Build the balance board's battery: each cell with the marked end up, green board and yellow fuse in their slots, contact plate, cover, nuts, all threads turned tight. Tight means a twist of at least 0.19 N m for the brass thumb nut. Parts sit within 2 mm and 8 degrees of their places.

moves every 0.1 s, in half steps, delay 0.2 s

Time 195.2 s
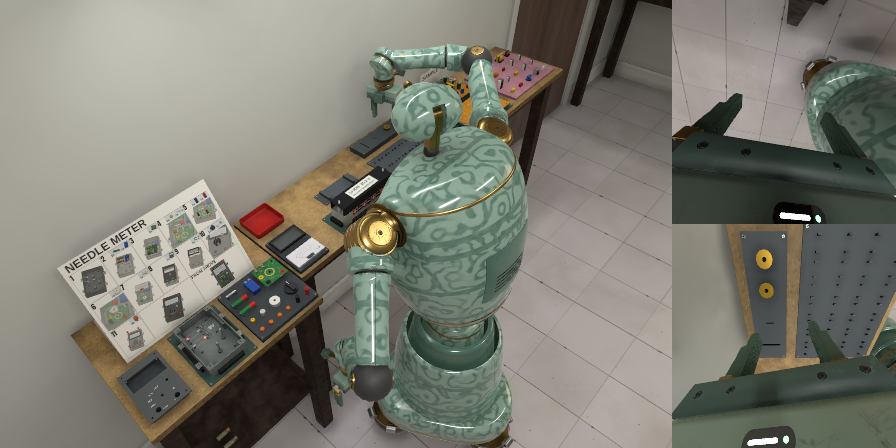C545 R526766646499600499586500448066e595707624 L488872443500600500570500571110e503765395

R503566525
R498558509
R499534502
R500510500
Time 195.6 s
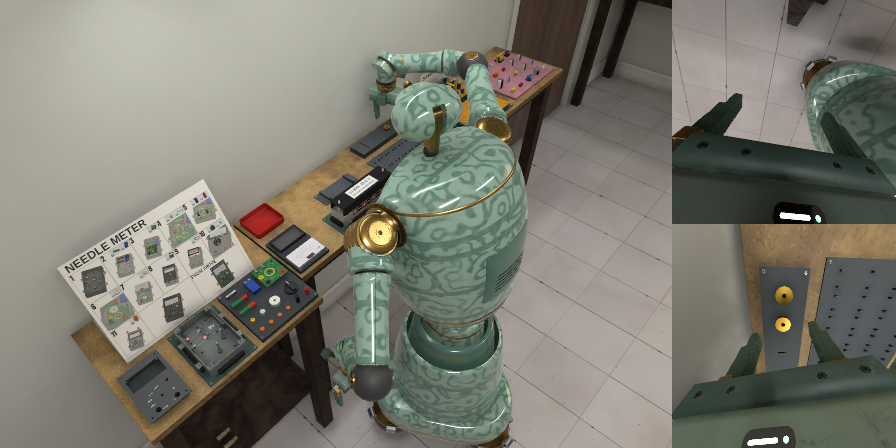C545 R528779656500600500587500451066e592713625 L488872443500600500570500571110e503765395

hold
hold
hold
hold
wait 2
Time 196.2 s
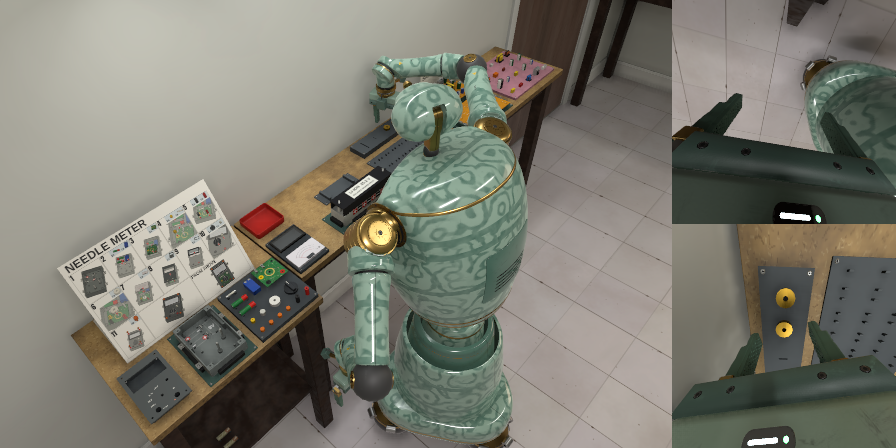C545 R528781656500600501587500450066e592714625 L488872443500600500570500571110e503765395

hold
R498510499499494502469
R498522499499490502500
R501526498498492499500
R501522498
R498512499500500500500
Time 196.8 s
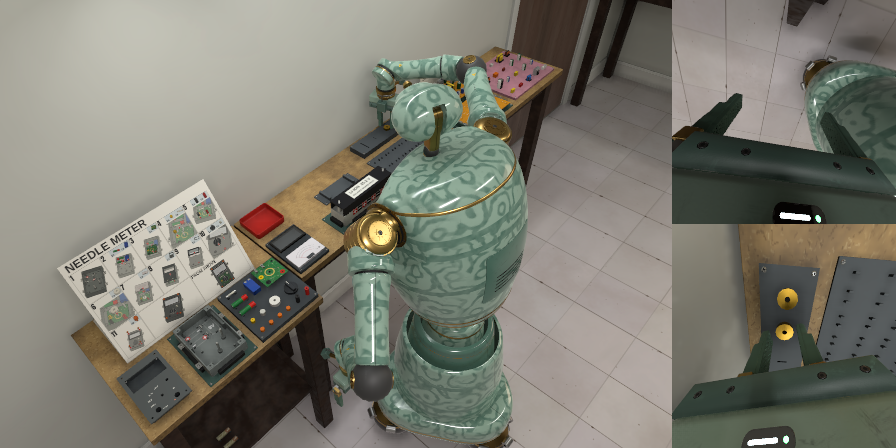C545 R527784656500600500589500454035e592715625 L488872443500600500570500571110e503765395

hold
hold
R501498498
R501498498500500500465
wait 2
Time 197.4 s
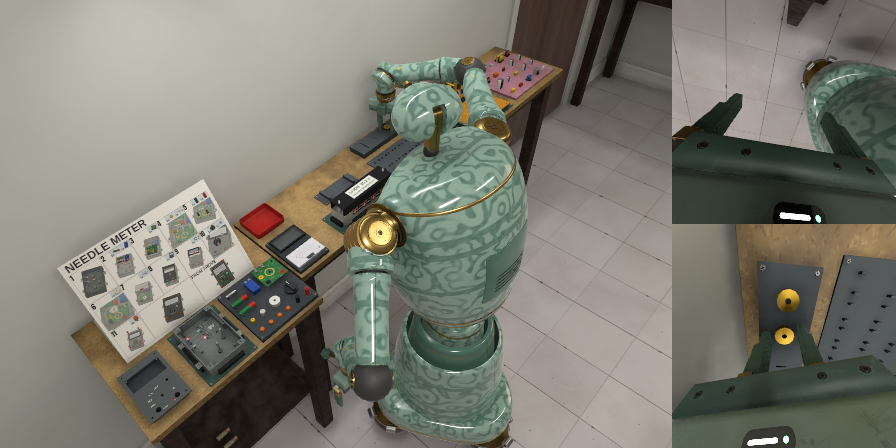C545 R527786655500600500589500455035e591716626 L488872443500600500570500571110e503765395

hold
hold
hold
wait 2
R500494500
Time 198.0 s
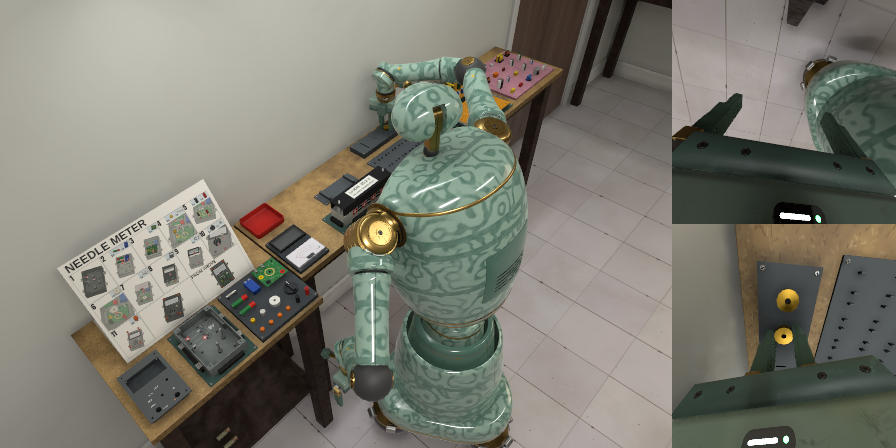C545 R527786655500600500589500455023e591716626 L488872443500600500570500571110e503765395

R501468498
R501438498
R504416498
R503408493500498500500
R500412474500484500500
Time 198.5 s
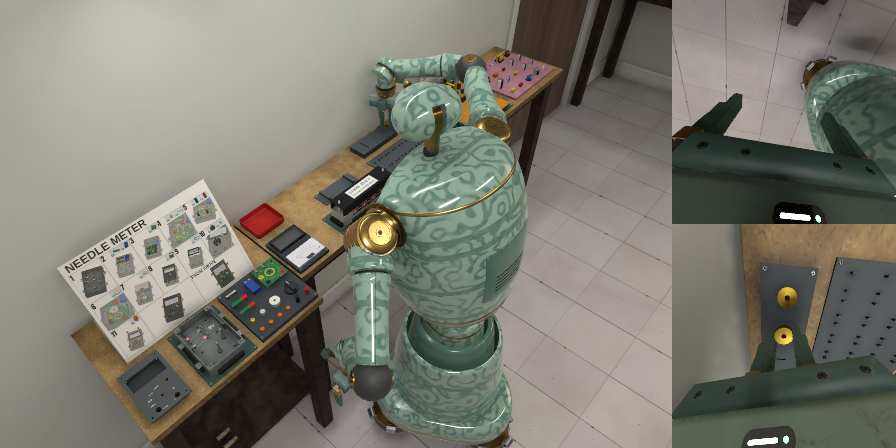C545 R527779655500600500589500455023e592713625 L488872443500600500570500571110e503765395

R495422452500466500500
R490448423498444499500
R486476399498424499500
R485492388497416500500
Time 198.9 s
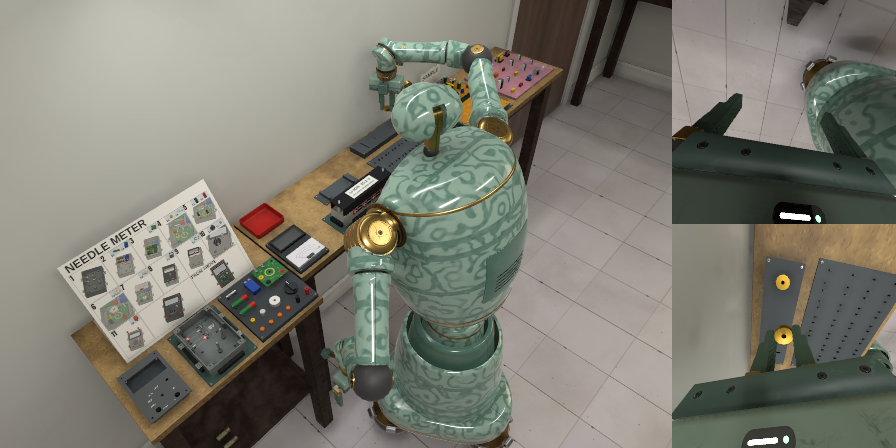C545 R528761650499600501594501467023e595704623 L488872443500600500570500571110e503765395

R484498382497414500500
R483498381497412500500
R483498381496410499500
R483500381497410497500
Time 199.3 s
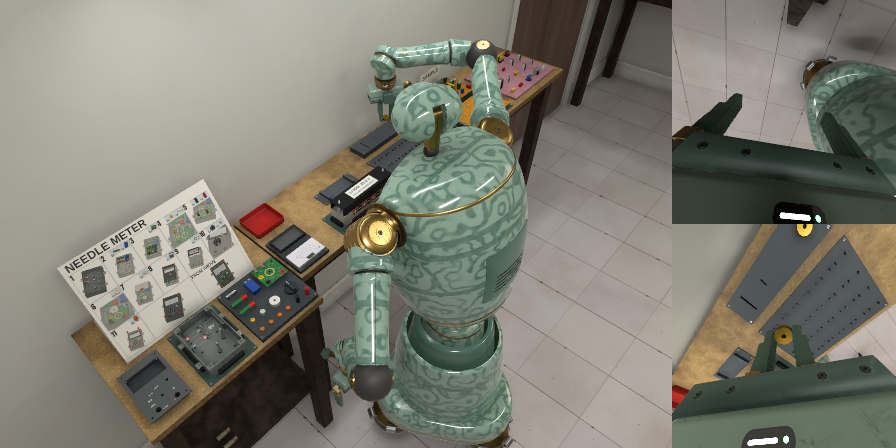C545 R525757623500600501594500534023e597700622 L488872443500600500570500571110e503765395

R482500383497412500500
R482500383497412500500e449478493
R483504384497416500500
R487514408497434500500
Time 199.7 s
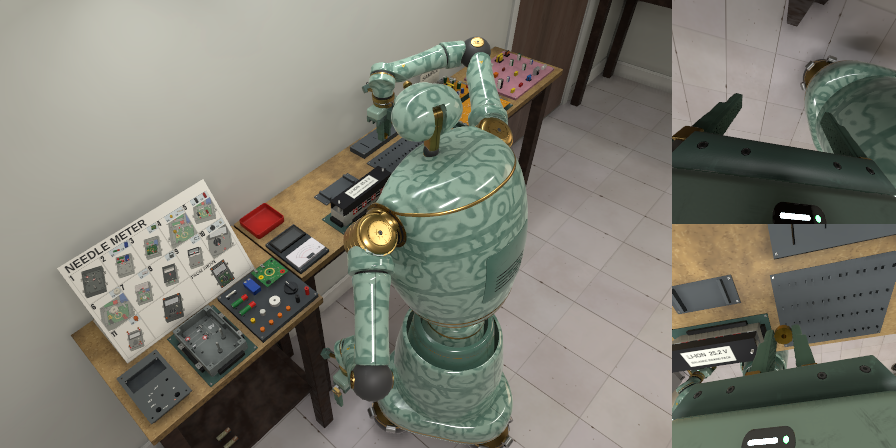C545 R522757601500600501559499581023e591698621 L488872443500600500570500571110e503765395

R492524437497454500500
R495520468497476500500
hold
R500500497
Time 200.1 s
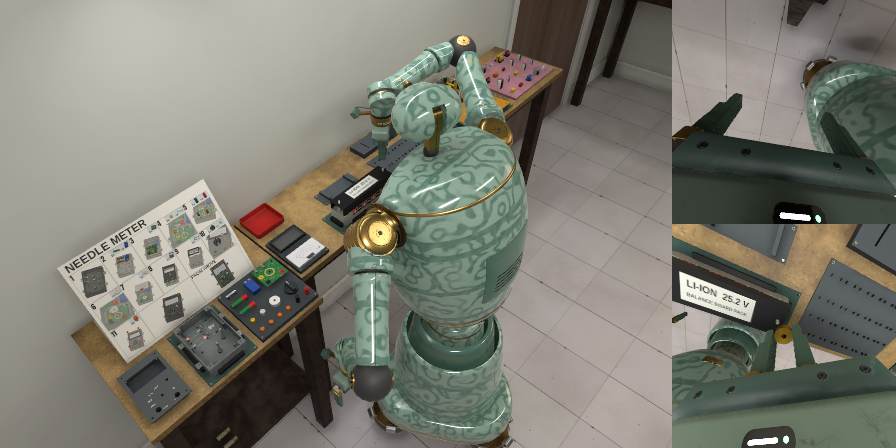C545 R520760581500600500513500599023e580695620 L488872443500600500570500571110e503765395

hold
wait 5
R501514498500498500500
R503528497
R503530500
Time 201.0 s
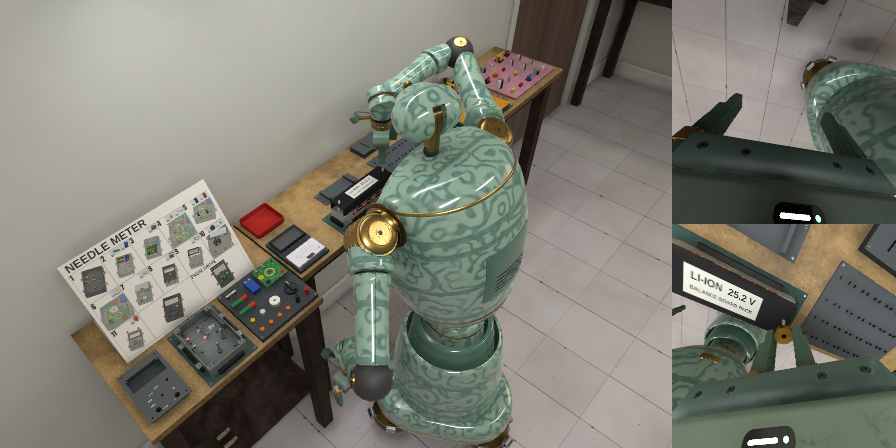C545 R520761580500600500510500600023e579696620 L488872443500600500570500571110e503765395

R503526500
R501518498
R501512498
R500510500
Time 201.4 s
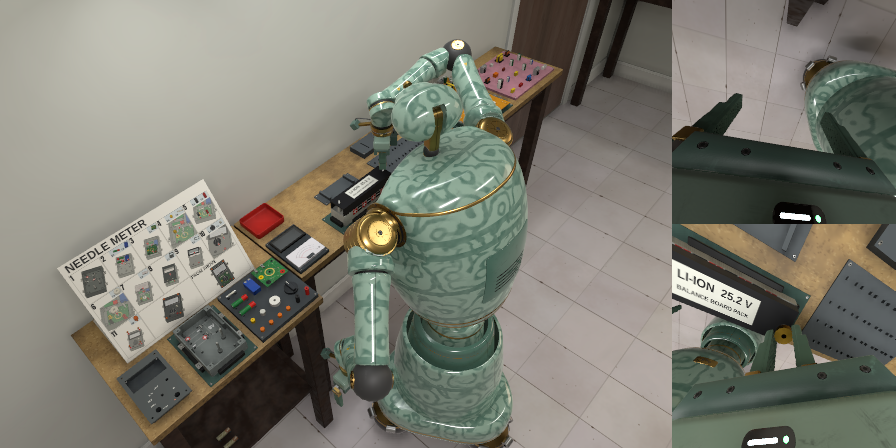C545 R520768580500600500509500600023e577700621 L488872443500600500570500571110e503765395

R500510500500508500500
R500506500502550501500
R500502497502594501500
R500500497502614501500
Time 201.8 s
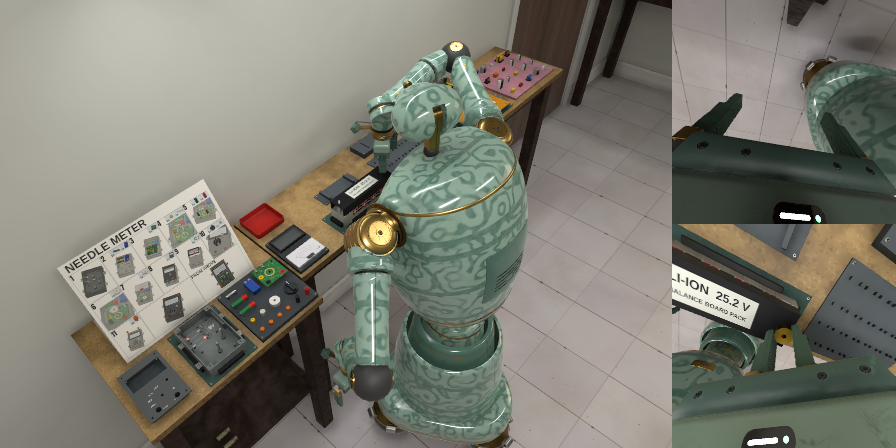C545 R520770580500600500511500599022e577701621 L488872443500600500570500571110e503765395

R500500497502618501500
R500500497502618501500
R500500497502618501500
R498500499502618501500
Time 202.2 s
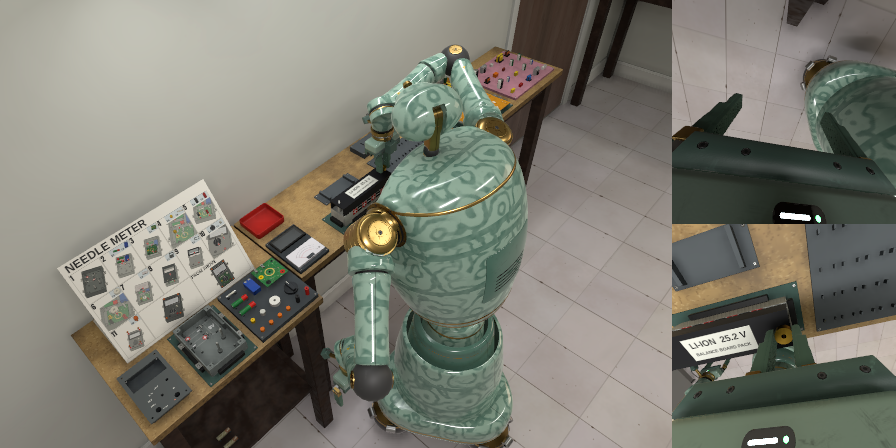C545 R520770580500600500579500562022e577704622 L488872443500600500570500571110e503765395

R498500499500618500500e496514502
R498500499500618500500
R498500499502618501500
R498500499502618501500
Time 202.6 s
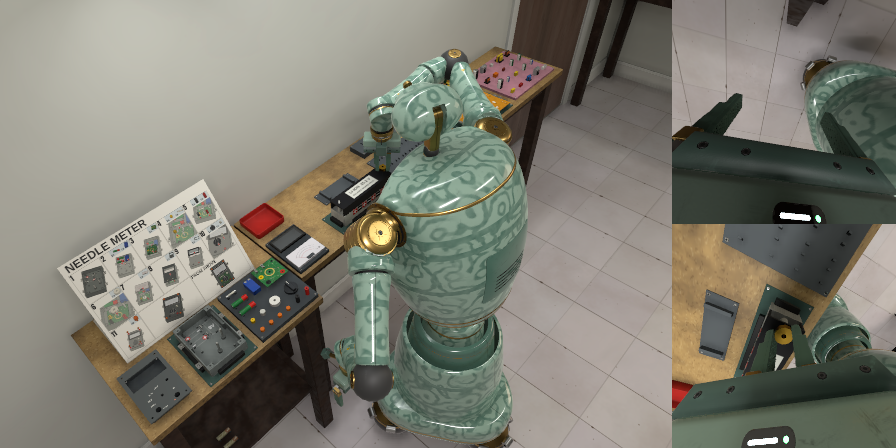C545 R520770580500600500598500478022e577708623 L489872443500600500570500571110e503765395

R498500499502616501500
R498500499502618501500
R498500499502618501500
R498500499502616501500
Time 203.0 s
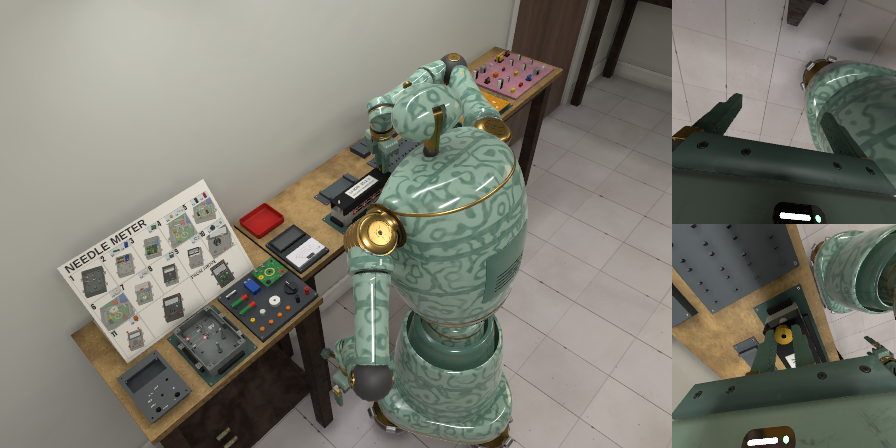C545 R519770580500600500533500406022e576713624 L488872443500600500570500571110e503765395

R498500499502616501500
R500500497502620501500
R500500497503618500500
R500500497503616500500
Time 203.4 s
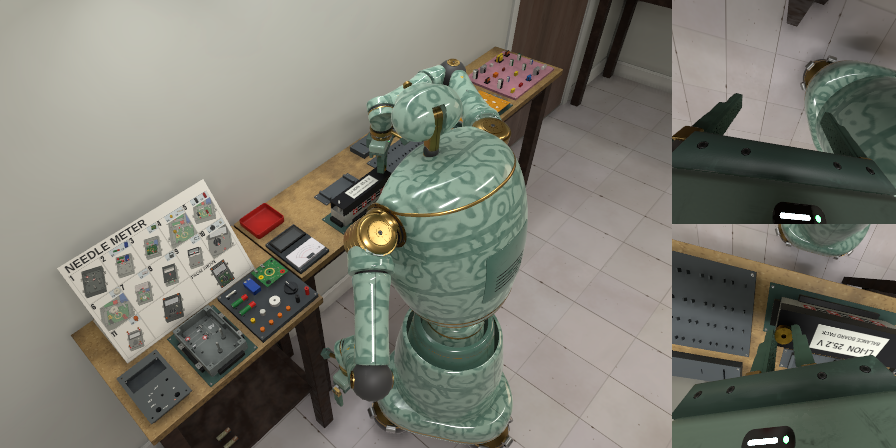C545 R519770580500600499457499410022e576717624 L488872443500600500570500571110e503765395

R500500497503616500500
R500500497502618501500
R500500497502618501500
R498500496502618501500
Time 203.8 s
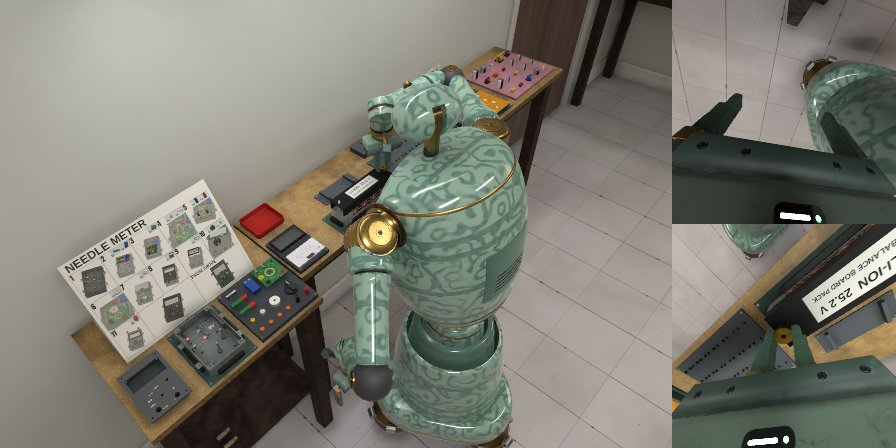C545 R520770580500600500403500476022e576723625 L488872443500600500570500571110e503765395

R499500494502618501500
R499500494502618501500
R499500494502610501500
R498500496499568502500
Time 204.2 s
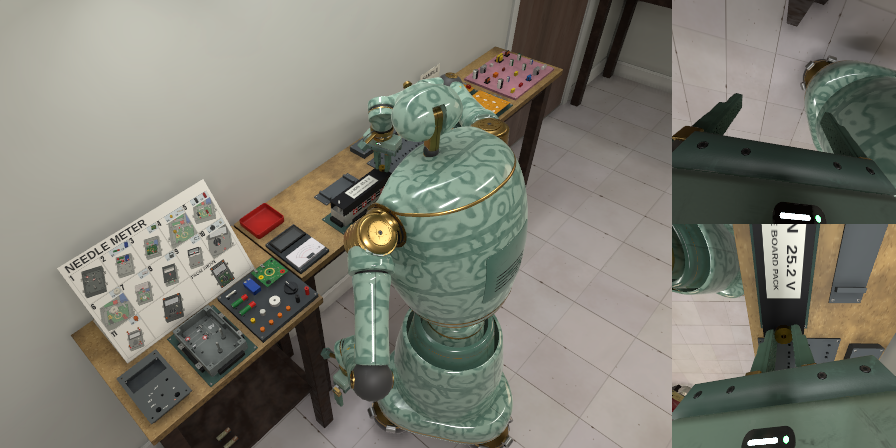C545 R520771580500600500428500570022e575731624 L488872443500600500570500571110e503765395

R498500496499524502500
hold
hold
R498500496499448502510
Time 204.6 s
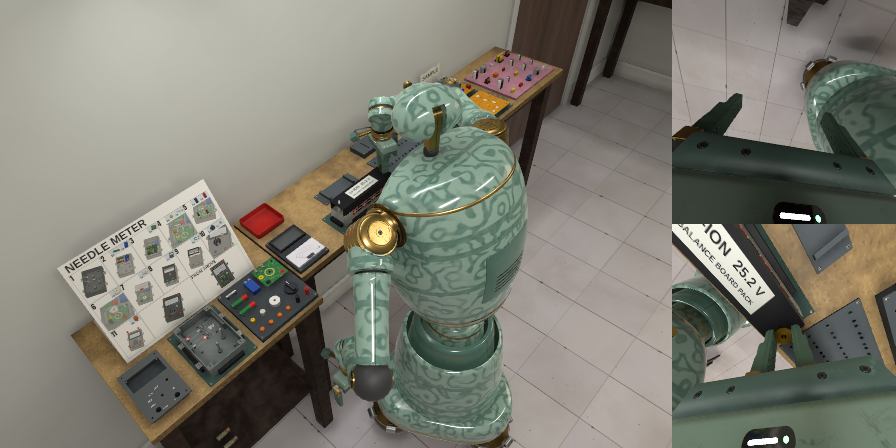C545 R520771580500600500463500593022e574734624 L488872443500600500570500571110e503765395

R497500497499398502509
R498500499498382499500
R499498502498384499500
R499498502497384500500
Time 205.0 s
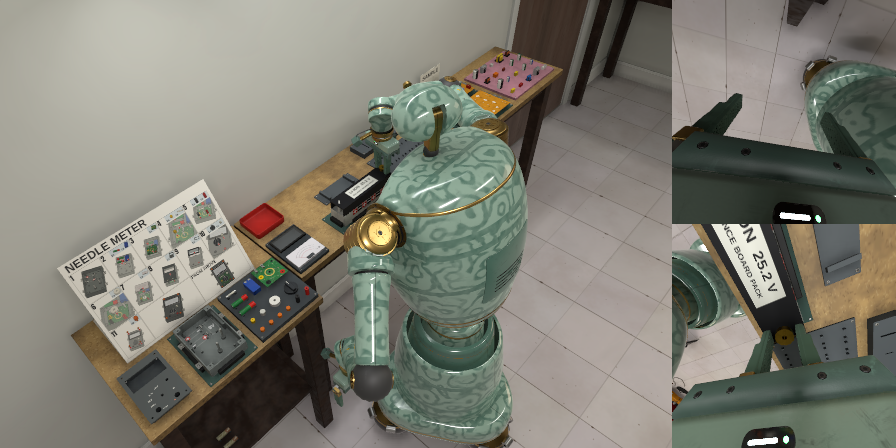C545 R520771580500600500424500565031e575729624 L488872443500600500570500571110e503765395

R500498500497382500500
R500500500500382500500
R500500500500382500500
R498498499498384499500
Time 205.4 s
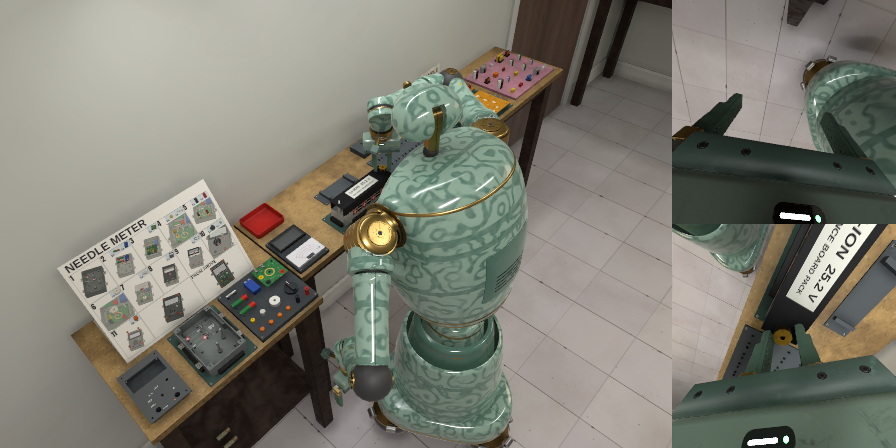C545 R519771580500600500400500493031e576724624 L488872443500600500570500571110e503765395

R500498497497382500500
R501498498497382500500
R501498498500384500500
R500500500500382500500
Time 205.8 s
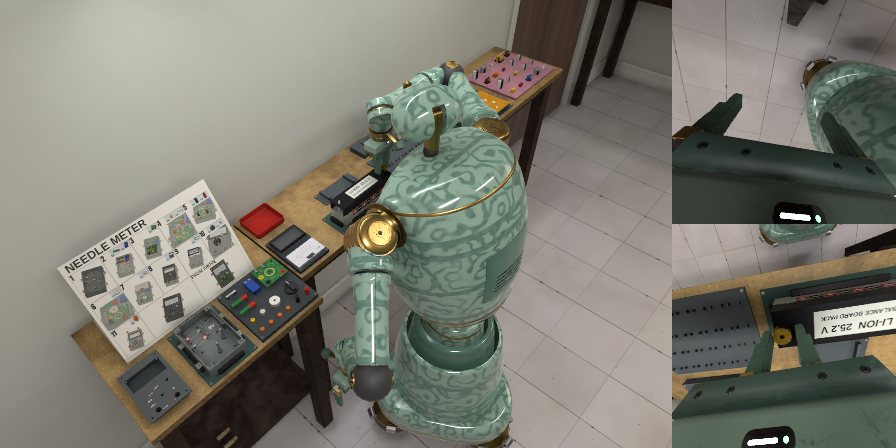C545 R519771580500600500444500417031e576718624 L488872443500600500570500571110e503765395

R501500498498382499500
R501498498498382499500
R501498498498384499500
R501498498498384499500
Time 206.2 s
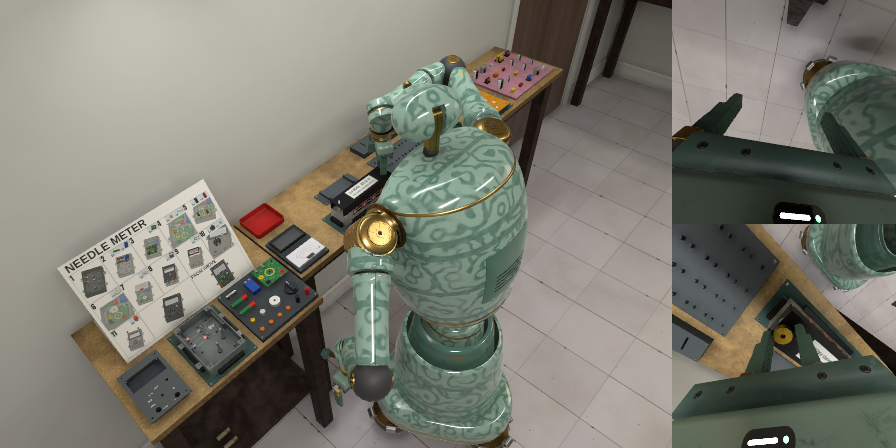C545 R519771579500600500529500404031e576713624 L488872443500600500570500571110e503765395

R503500500497382500500
R503500500497384500500
R502498501498382499500
R502498501498382499500
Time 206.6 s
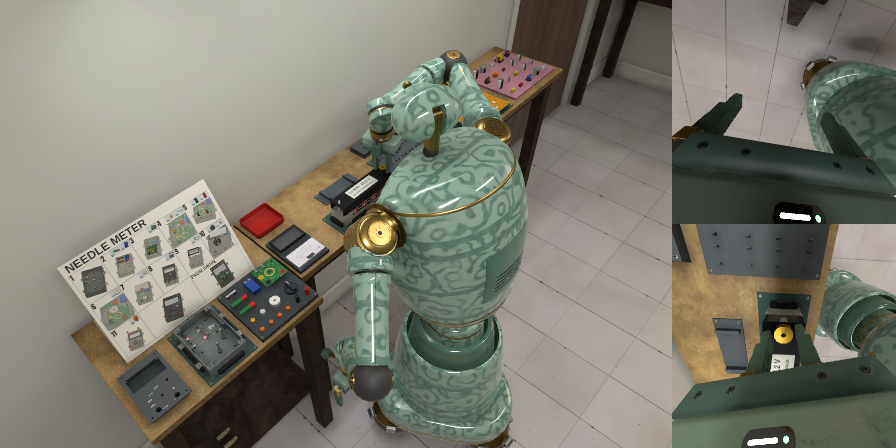C545 R519771579500600500593500462031e576708623 L488872443500600500570500571110e503765395

R500498500498382499500
R503500500500384500500
R502500501500382500500
R502500501498382499500
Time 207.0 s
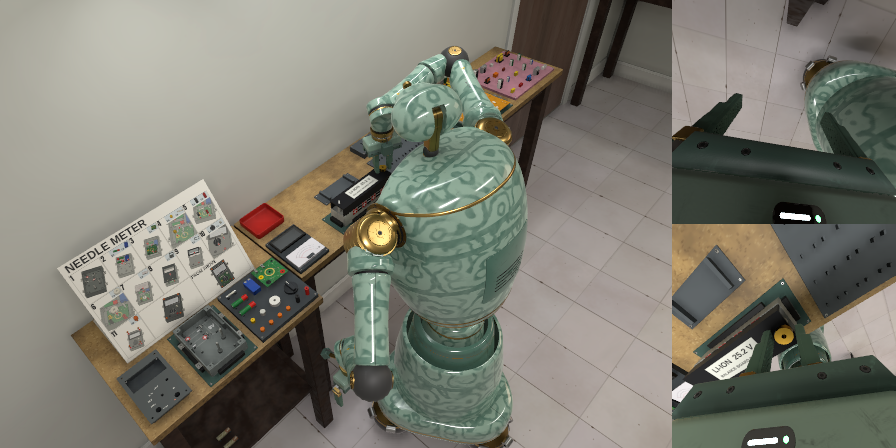C545 R520771579500600500588500548031e577704622 L488872443500600500570500571110e503765395

R502498501498390499500
R502498501498432499500
R500498500500476500500
hold
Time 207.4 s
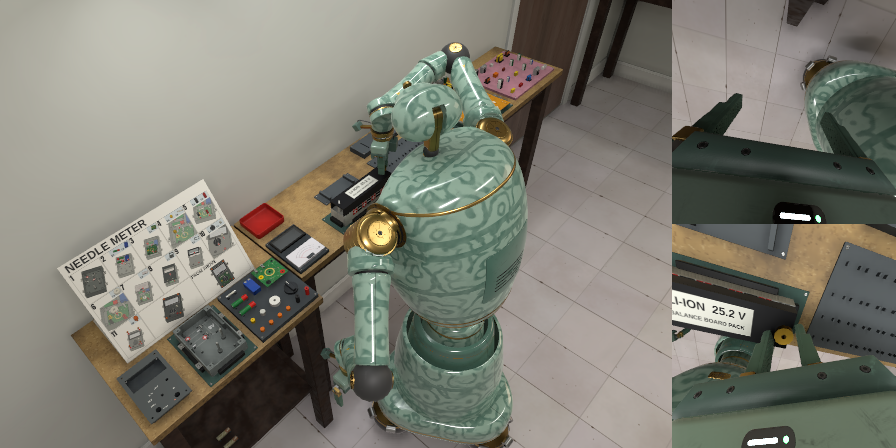C545 R520771580500600500519500598031e577701621 L488872443500600500570500571110e503765395

hold
R501500498500550500469
R501500498502600501500
R498500499502618501500
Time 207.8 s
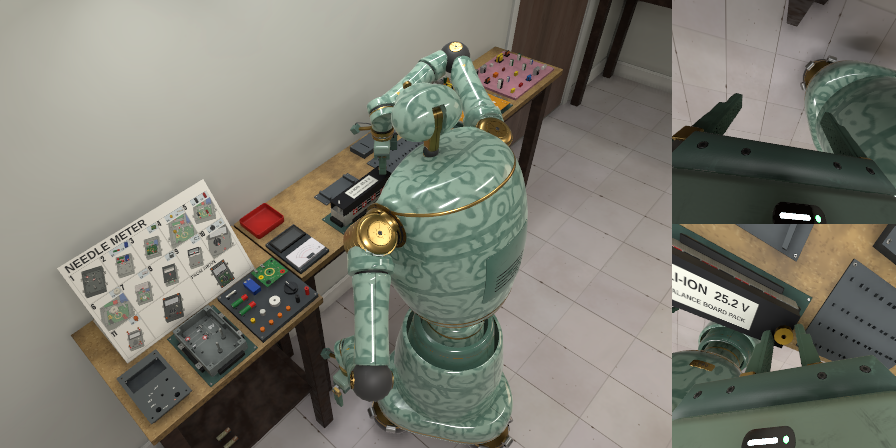C545 R520771580500600500509500600031e577701621 L488872443500600500570500571110e503765395

R498500499502618501500
R498500499502616501500
R498500499502618501500
R498500499502618501500e494512501
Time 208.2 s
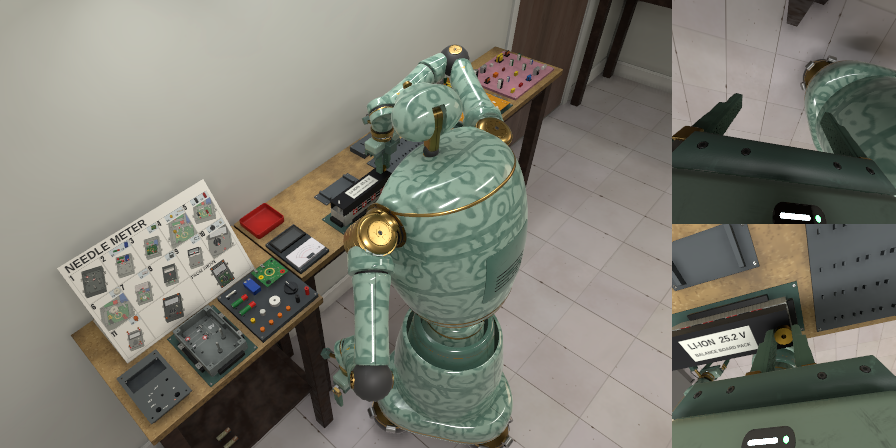C545 R520771579500600500585500553022e577705622 L488872443500600500570500571110e503765395

R498500499502620501500
R498500499502618501500
R498500499502618501500
R498500499503618500500
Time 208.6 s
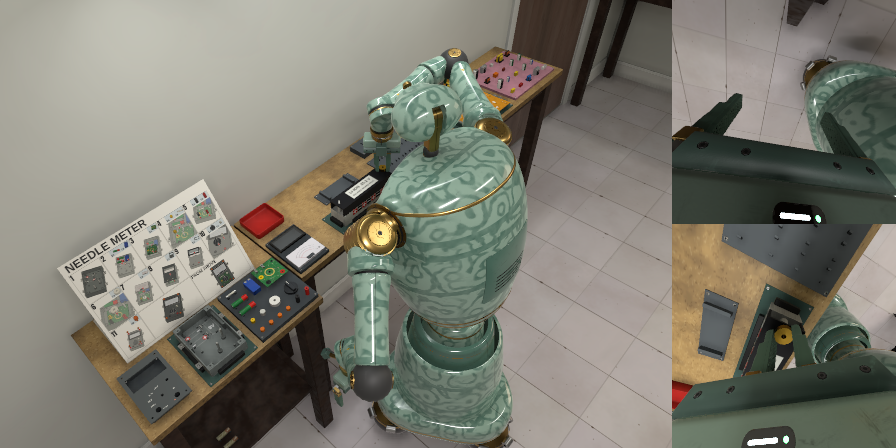C545 R520771579500600500598500478022e577707623 L488872443500600500570500571110e503765395

R498500499503616500500
R498500499502616501500
R498500499502618501500
R498500499503620503500
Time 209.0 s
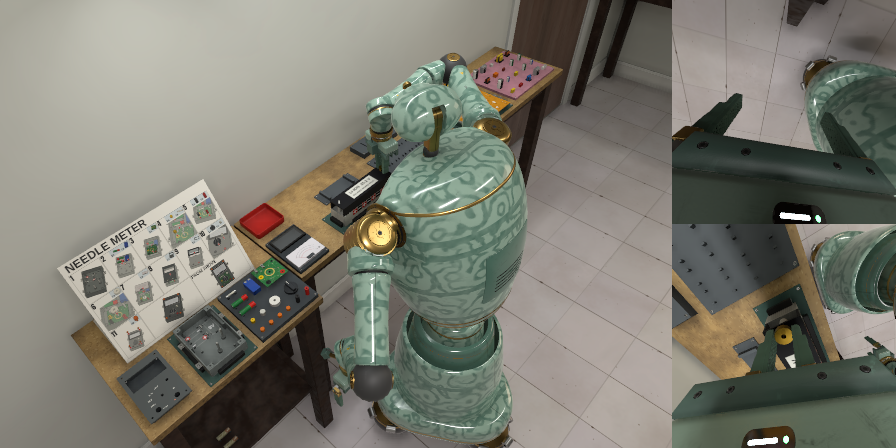C545 R519771580501600500544500410022e576712624 L488872443500600500570500571110e503765395

R498500499503616503500
R498500499502618501500
R500500497502618501500
R500500497503618500500
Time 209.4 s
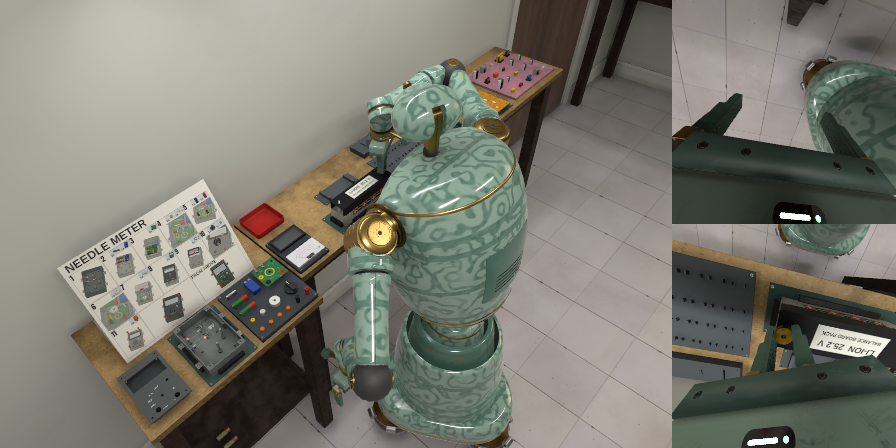C545 R519771580500600500457500410022e576717624 L488872443500600500570500571110e503765395

R500500497503616500500
R500500497502618501500
R500500497502618501500
R501500496502618501500
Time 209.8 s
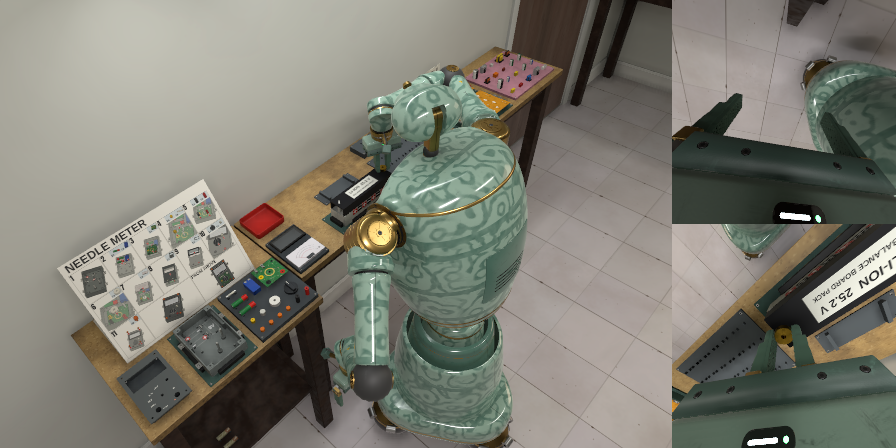C545 R520771580500600500403500477022e576723625 L488872443500600500570500571110e503765395

R499500494502618501500
R499500494500616500500
R499500494500608500500
R498500496502568501500
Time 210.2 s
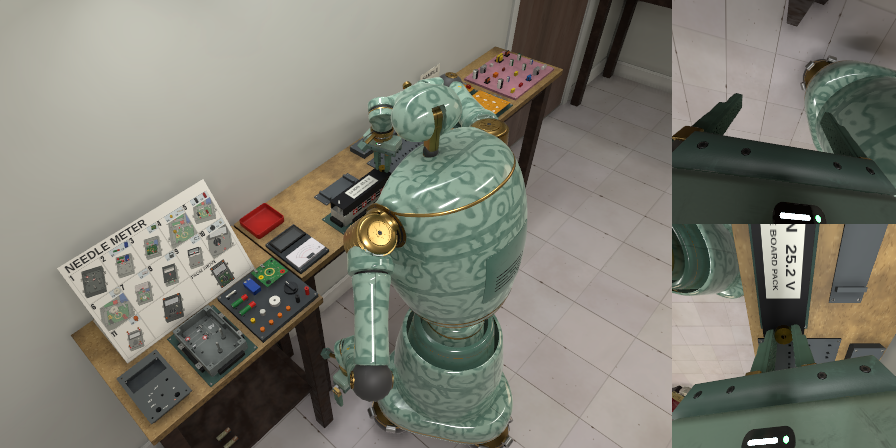C545 R520771580500600500421500562022e575729624 L488872443500600500570500571110e503765395

hold
hold
R498498496499500502500
hold
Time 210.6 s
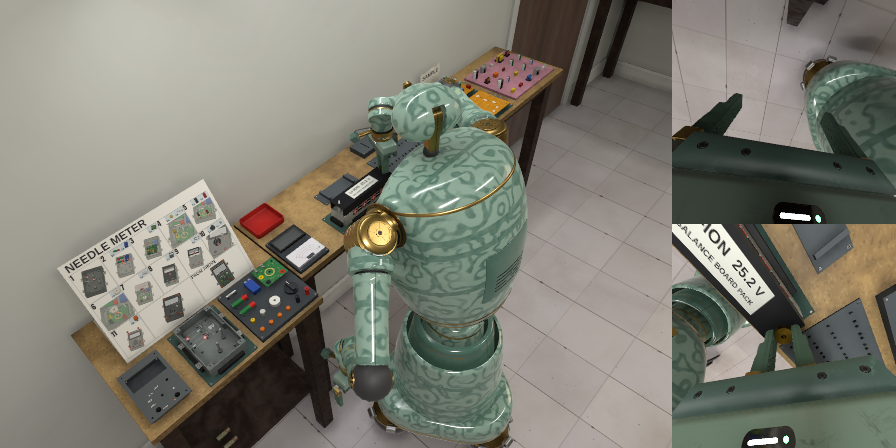C545 R520771580501600500463500593022e574733624 L489872443500600500570500571110e503765395

hold
R498498496499448502510
R497498497499398502509
R497498497497380500500
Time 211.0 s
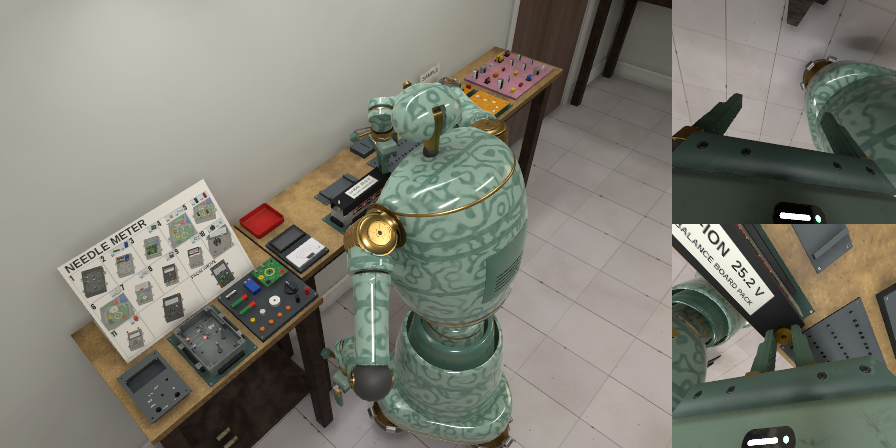C545 R520771580501600500463500593022e574733624 L488872443500600500570500571110e503765395

R500500500498382499500
R500500500500382500500
R500498500497382500500
R500498500498384499500
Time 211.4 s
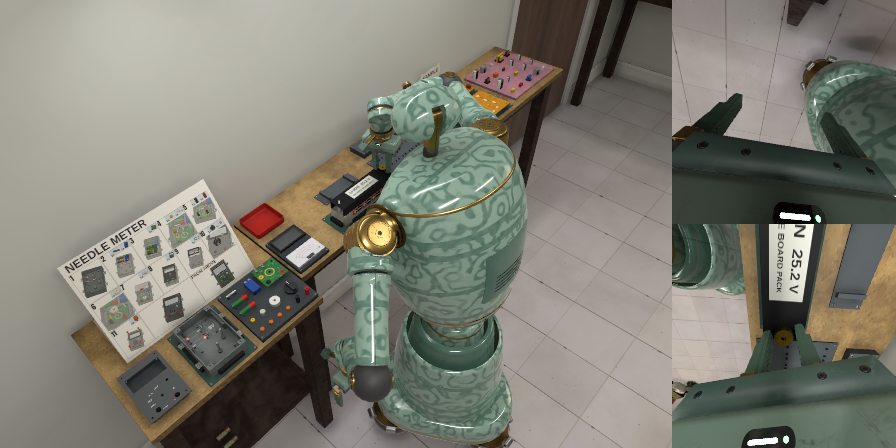C545 R519771580500600500403500525031e575725624 L488872443500600500570500571110e503765395

R500500500500384500500
R498500499498382499500
R500498500498382499500
R501498498497382500500
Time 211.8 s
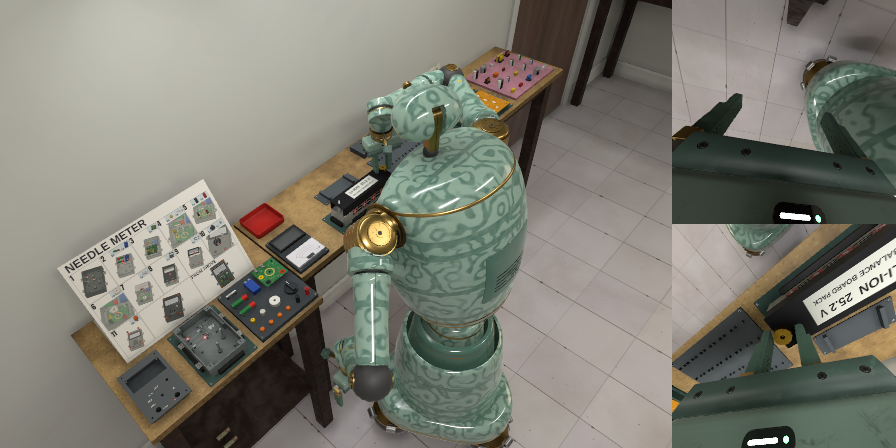C545 R519771580500600500413500451031e576721624 L488872443500600500570500571110e503765395

R501498498497382500500
R501498498500382500500
R501498498500382500500
R501500498498382499500
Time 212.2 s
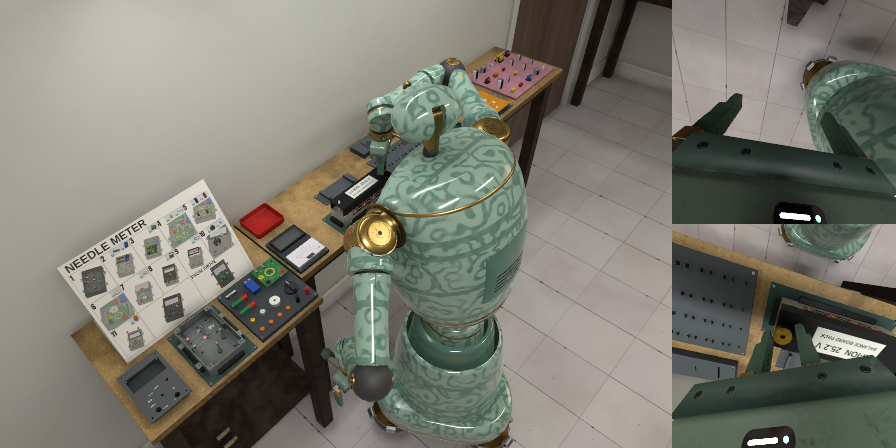C545 R519771580500600500495500400031e576714624 L488872443500600500570500571110e503765395

R501500498498382499500
R501498498498384499500
R501498498498382499500
R502500501497382500500
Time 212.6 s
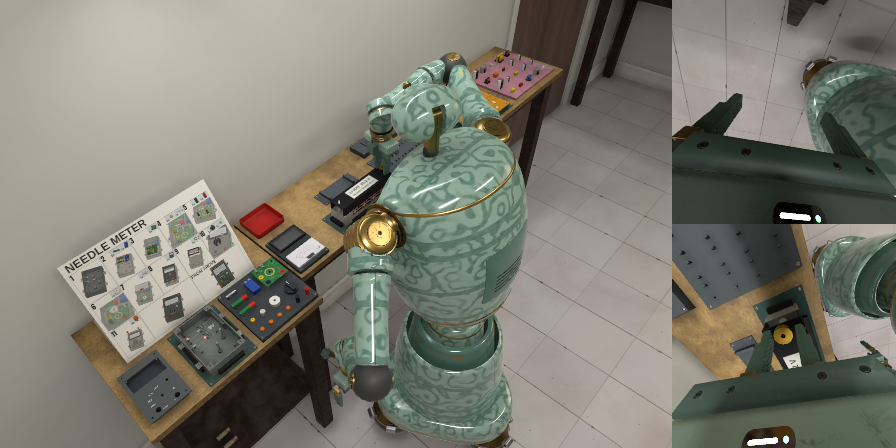C545 R519771579500600500567500426031e576710623 L488872443500600500570500571110e503765395

R502500501498382499500
R503498500498382499500
R503498500498384499500
R502500501498384499500
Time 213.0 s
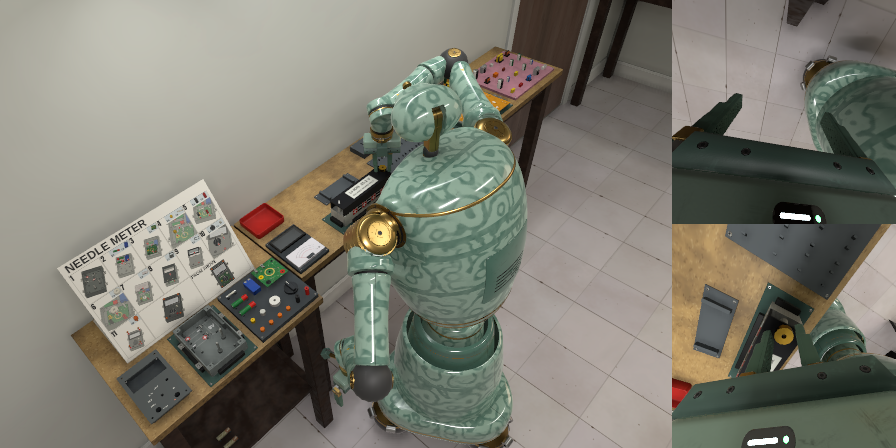C545 R519771579500600500598500518031e576705622 L488872443500600500570500571110e503765395

R502500501498382499500
R502498501498382499500
R502498501500390500500
R500498500500432500500
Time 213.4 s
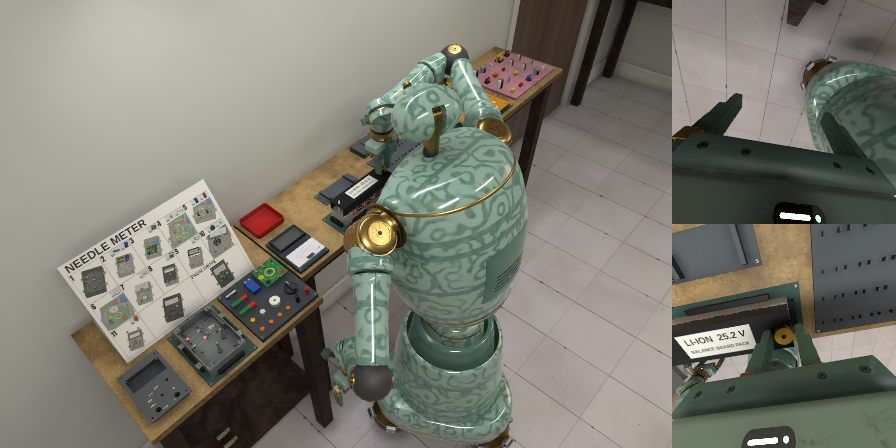C545 R520771579500600500558500581031e577703622 L488872443500600500570500571110e503765395

hold
hold
R500500500500500500500
hold
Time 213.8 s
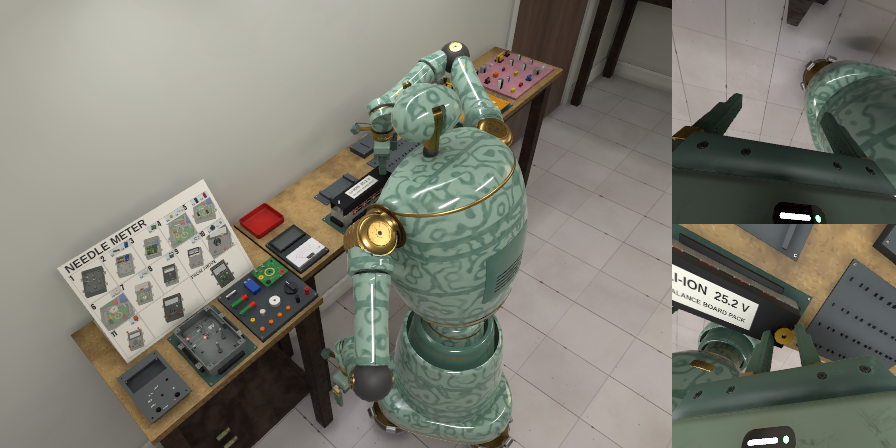C545 R520771580500600500509500600031e577701621 L488872443500600500570500571110e503765395

hold
R501500498500550500469
R501500498500600500500
R501500498502616501500
R500498497502618501500e502510504
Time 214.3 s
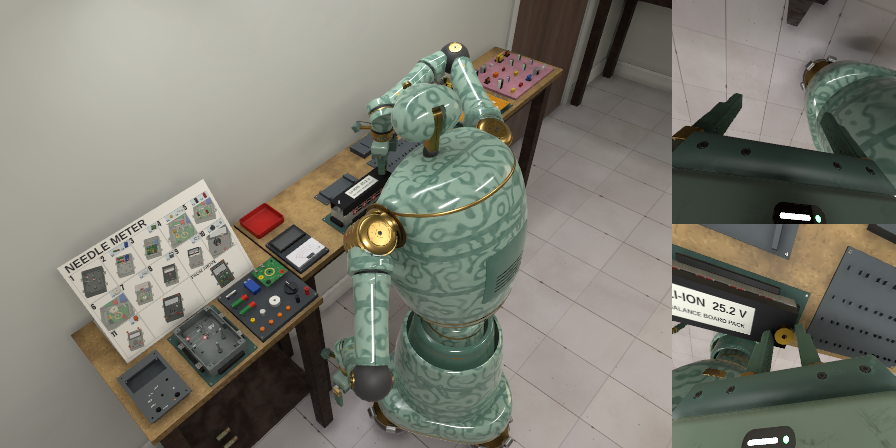C545 R520771579500600500534500594031e577701621 L488872443500600500570500571110e503765395

R498498499502618501500
R498498499502618501500
R498498499502618501500
R498498499502618501500
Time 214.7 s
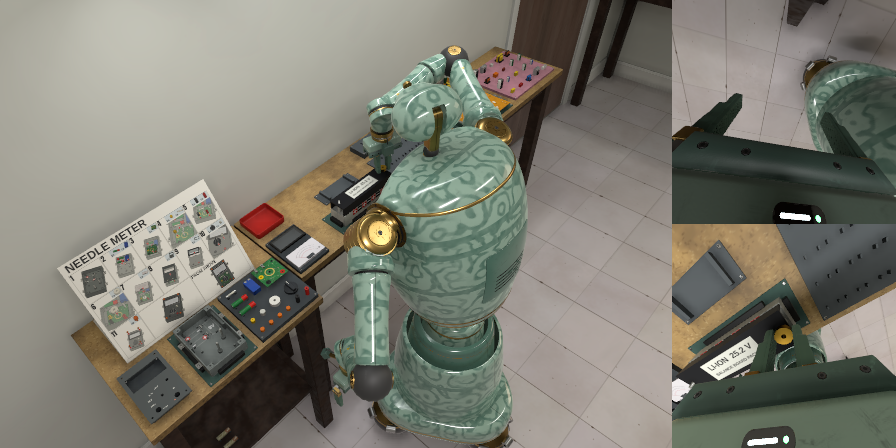C545 R520771579500600500597500522024e576705622 L488872443500600500570500571110e503765395

R498498499502620501500
R498498499502618501500
R498498499502616501500
R498498499502616501500
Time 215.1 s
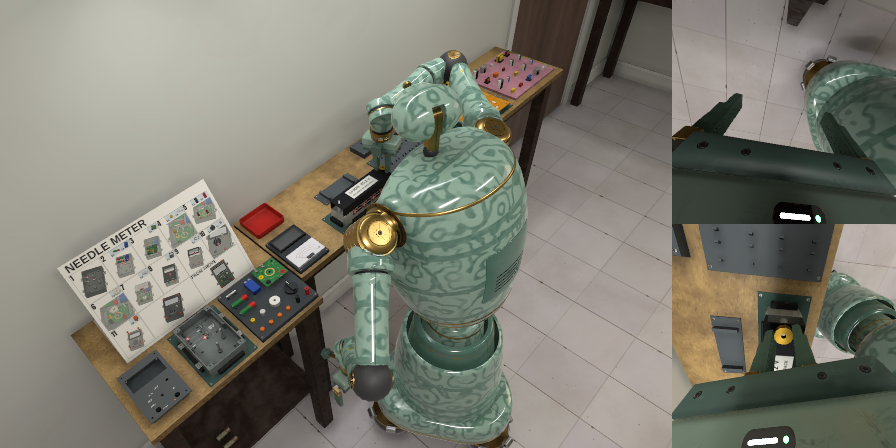C545 R519771579500600499584499447024e576709623 L488872443500600500570500571110e503765395

R498498499503618500500
R500498500504618501500
R498498499503618503500
R500498497502618501500
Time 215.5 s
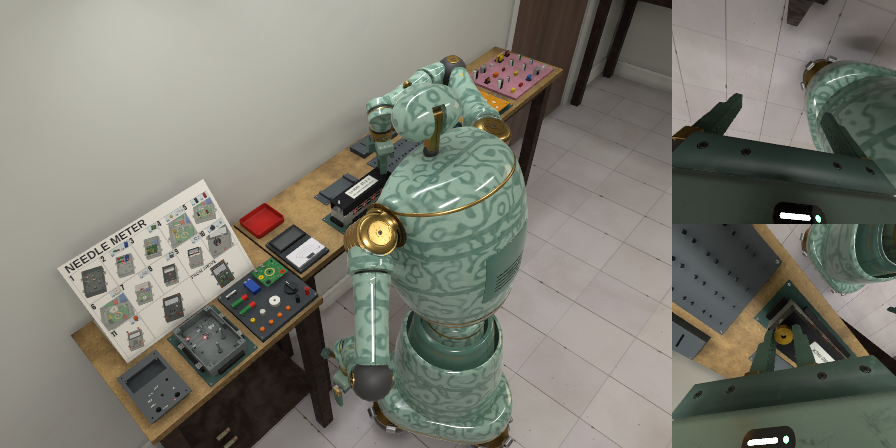C545 R519771580500600500501500400024e576715624 L488872443500600500570500571110e503765395

R500498497502618501500
R500498497503618500500e499514502
R500498497503618500500
R500498497503618500500
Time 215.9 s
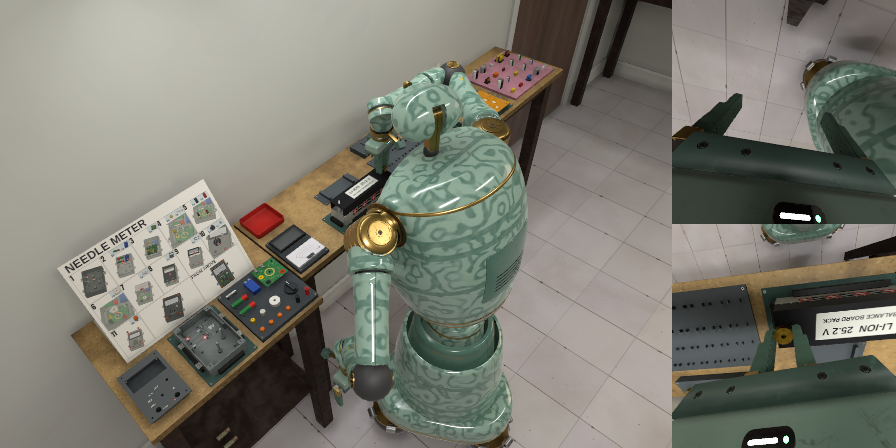C545 R519771580500600499430500428024e576719624 L488872443500600500570500571110e503765395

R500498497502618501500
R501498496502618501500
R499498494502618501500
R499498494500616500500
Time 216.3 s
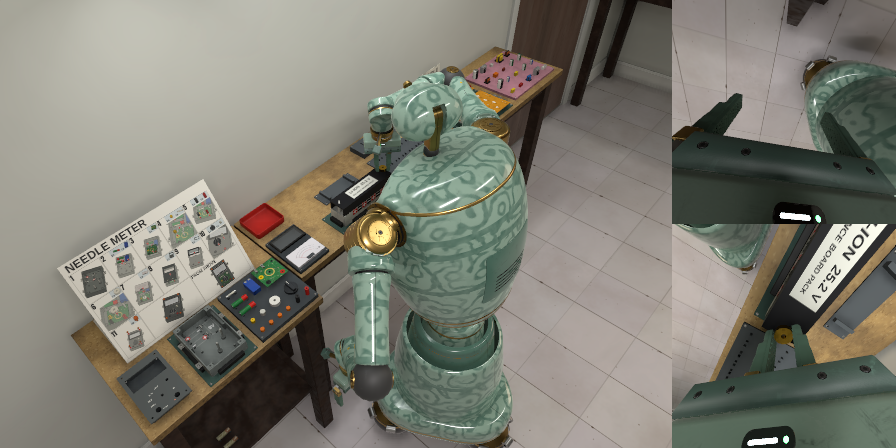C545 R520771580500600500402500521024e576725624 L488872443500600500570500571110e503765395

R498498496499616502500
R497498495500610503500
R497498495502568501500
R497498495500524500500
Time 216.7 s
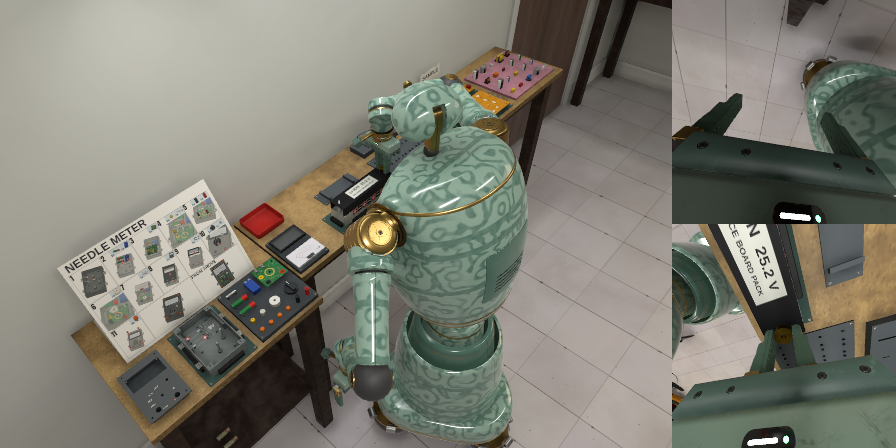C545 R520771580500600500445500583024e575730624 L488872443500600500570500571110e503765395

hold
hold
R498498496499448502510
R497496497499398502507
